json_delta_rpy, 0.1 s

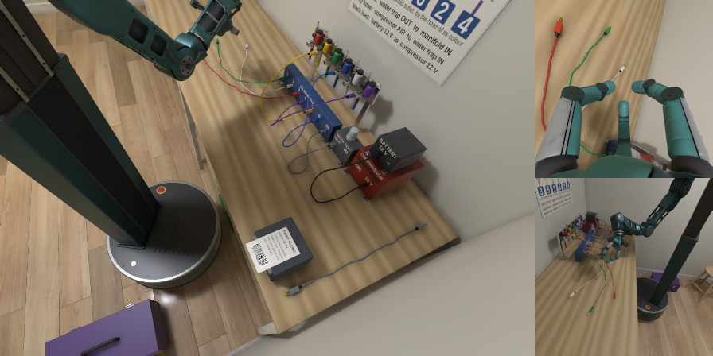R 239 573 944, 5 81 -59, 79 33 52, 30, tips 0 -24 152, 20 11 152, -20 12 153. Base. Camera 441 -419 1432, 3 55 -84, 99 9 9

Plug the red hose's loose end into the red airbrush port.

{"arm": {"position": {"x": -19.6, "y": 6.3, "z": -1.8}, "rotation": {"roll": -0.6, "pitch": 1.4, "yaw": 4.5}}}
